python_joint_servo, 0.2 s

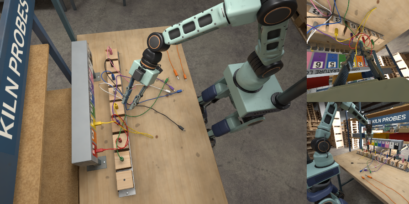R joints -7 23 -18 106 62 41 86, 626 57 254, 49 42 -77, -65 76 0, 30. Torso joints 384. Base. Camera 615 405 1008, -11 -40 -91, -98 17 4
arm.servo_j([-0.127, 0.404, -0.312, 1.847, 1.088, 0.711, 1.499])
arm.gripper.move(0.030)
torso.move(0.384)
base.move(0.000, 0.000, 0.000)

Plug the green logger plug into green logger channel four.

arm.servo_j([0.029, 0.496, -0.288, 1.718, 1.000, 1.025, 1.228])
